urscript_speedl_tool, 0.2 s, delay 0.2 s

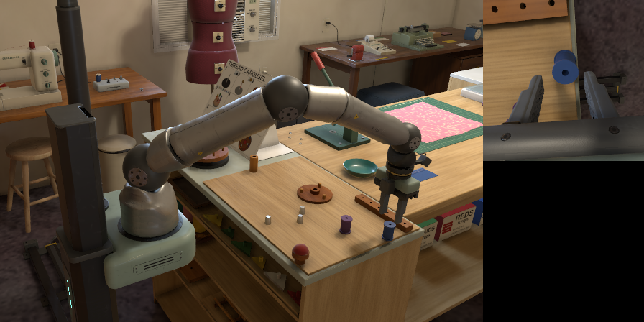R 422 702 1144, 0 100 0, 52 0 -85, 44. Base. Camera 786, 1 44 90, 100 -3 0

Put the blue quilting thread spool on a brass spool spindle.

speedl(in_tool([0.000, 0.000, 0.000, 0.00, 0.00, 0.00]), a=5)
rq_move(154)
set_base([0.000, 0.000, 0.00])
